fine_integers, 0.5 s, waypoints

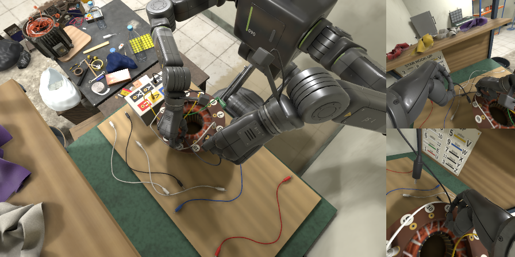R 585 95 176, -8 26 -96, 96 29 0, 1, tips 18 35 107, 19 56 108, 7 45 62, -10 43 56, -22 42 51. L 567 213 398, 16 -37 -91, -98 0 -18, 0, tips 18 -39 107, 19 -51 108, 7 -45 63, -10 -43 56, -22 -42 51. Base. Camera 687 294 832, -23 -29 -93, -74 67 -2
58456,9466,17622,-17408,-23373,-2406,116,1791,3453,10680,1882,5623,10833,674,4515,6238,-993,4311,5587,-2167,4172,5123,56703,21267,39787,20389,-21140,5882,0,1774,-3946,10736,1941,-5106,10826,670,-4474,6276,-1010,-4320,5573,-2199,-4197,5075,0,0,0

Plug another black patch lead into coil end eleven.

58456,9466,17422,-17382,-23283,-2209,0,2082,6142,8697,2458,3108,8697,676,4517,6230,-1005,4339,5567,-2097,4086,5191,56707,21282,39822,20319,-21167,5881,0,1975,-5736,9522,2244,-3549,9650,668,-4349,6422,-1014,-4288,5571,-2136,-4123,5119,-1,-27,-8
